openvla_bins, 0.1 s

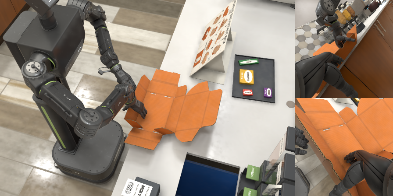R -67 70 1656, -29 52 80, 95 20 22, 81, tips 13 -14 102, 18 89 104, 3 86 105, -11 90 102, -24 88 86. L -112 -40 1752, 30 78 55, -55 -33 77, 81, tips 13 11 103, 18 -89 104, 3 -90 105, -11 -90 102, -24 -88 86. Base. Camera 2323, -3 -56 -83

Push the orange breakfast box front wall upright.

128 128 128 128 128 128 255 128 128 128 128 128 128 128 128 128 128 128 128 128 128 128 131 127 124 128 128 128 255 128 128 128 128 128 128 128 128 128 128 128 128 128 128 128 128 128 128
